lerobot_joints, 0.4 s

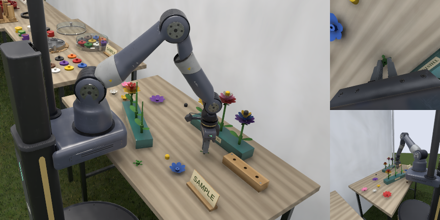R joints 31 56 89 1 35 1, 453 -232 39, 1 0 -100, 54 84 1, 15. Torso joints 550. Base. Camera -359 -1013 876, 52 69 -51, 82 -57 6
{"j1.pos": 30.7, "j2.pos": 55.7, "j3.pos": 89.1, "j4.pos": 0.7, "j5.pos": 34.6, "j6.pos": 1.5, "grip.pos": 14, "t1.pos": 549.7, "forward.pos": 0.0, "left.pos": 0.0, "turn_left.pos": 0.0}

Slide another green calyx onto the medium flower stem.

{"j1.pos": 27.1, "j2.pos": 42.7, "j3.pos": 100.8, "j4.pos": 0.6, "j5.pos": 36.2, "j6.pos": -2.6, "grip.pos": 11, "t1.pos": 549.6, "forward.pos": 0.0, "left.pos": 0.0, "turn_left.pos": 0.0}
